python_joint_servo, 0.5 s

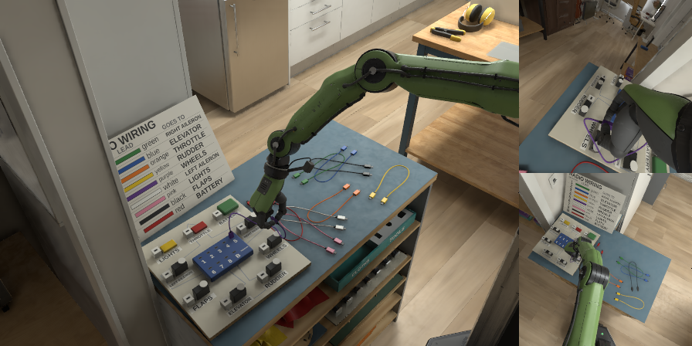R joints -62 93 57 31 111, 291 -668 1004, -12 16 -98, 95 -27 -17, 0, tips 18 36 105, 19 55 107, 6 45 63, -10 43 57. Torso joints 879. Base. Camera 1013 -179 1941, -61 -45 -66, -56 83 -4
arm.servo_j([-1.080, 1.619, 1.003, 0.539, 1.936])
arm.gripper.move(0.000)
arm.move_thumb(0.018, 0.036, 0.105)
arm.move_index(0.019, 0.055, 0.107)
arm.move_middle(0.006, 0.045, 0.063)
arm.move_ring(-0.010, 0.043, 0.057)
torso.move(0.879)
base.move(0.000, 0.000, 0.000)

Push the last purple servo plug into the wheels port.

arm.servo_j([-1.102, 1.660, 1.133, 0.379, 1.622])
arm.move_thumb(0.018, 0.039, 0.104)
arm.move_index(0.019, 0.052, 0.106)
arm.move_ring(-0.010, 0.042, 0.057)
